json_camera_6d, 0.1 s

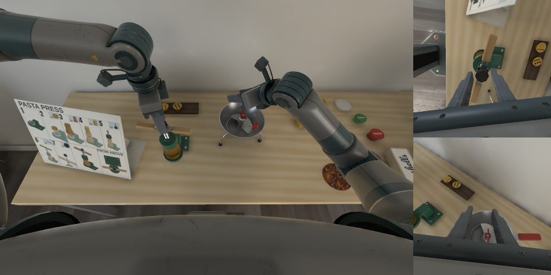R 114 -159 655, -35 -18 92, 87 -43 25, 46. L -145 -45 563, 0 50 87, -27 -83 48, 44. Base. Head 0 60. Camera 750, 0 -50 -87
{"right": {"position": [0.114, -0.159, 0.655], "rotation": [-0.354, -0.883, -0.307, 0.866, -0.434, 0.248], "gripper": 0.046}, "left": {"position": [-0.145, -0.045, 0.563], "rotation": [-0.963, 0.236, -0.131, -0.270, -0.834, 0.482], "gripper": 0.044}, "base": [0.000, 0.000, 0.000], "head": [0.001, 1.047]}

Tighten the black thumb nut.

{"right": {"position": [0.114, -0.158, 0.656], "rotation": [-0.354, -0.883, -0.307, 0.866, -0.433, 0.249], "gripper": 0.046}, "left": {"position": [-0.145, -0.044, 0.563], "rotation": [-0.828, 0.488, -0.277, -0.561, -0.716, 0.415], "gripper": 0.044}, "base": [0.000, 0.000, 0.000], "head": [0.002, 1.046]}
